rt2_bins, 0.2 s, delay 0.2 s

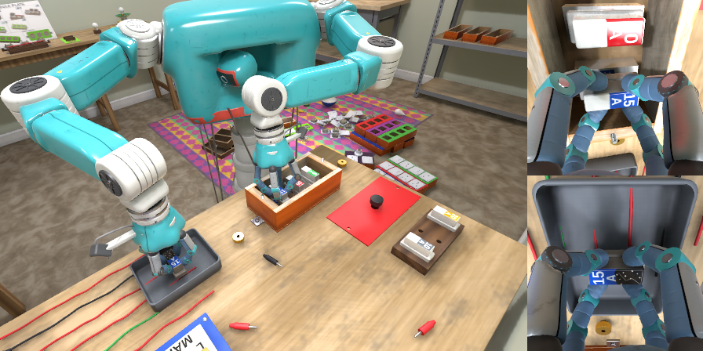R 550 -286 39, 0 1 -100, -92 39 1, 22, tips 0 -17 121, 18 0 122, 0 18 122, -18 0 122. L 459 -43 57, 16 5 -99, 38 92 11, 22, tips 0 17 121, 18 0 122, 0 -18 122, -18 0 122. Base. Camera 914 -197 481, -76 20 -62, 30 95 -6

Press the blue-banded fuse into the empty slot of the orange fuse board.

0 128 128 128 128 128 128 241 128 128 128 128 128 128 128 128 128 128 128 128 128 128 123 128 128 128 241 128 128 128 128 128 128 128 128 128 128 128 128 128 128 128
